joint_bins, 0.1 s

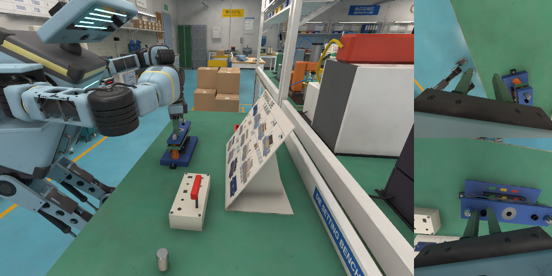R joints 120 35 -84 105 -89 95 -115, 496 -137 120, 1 1 -100, -9 100 1, 19. L joints 130 44 -89 113 -80 94 115, 463 182 166, 0 -1 -100, 71 -71 1, 45. Torso joints 366. Base. Camera 506 -919 449, 13 90 -42, 99 -14 0

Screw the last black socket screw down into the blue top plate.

127 127 129 128 127 129 82 44 128 128 128 128 128 128 128 104 128 128 128 128
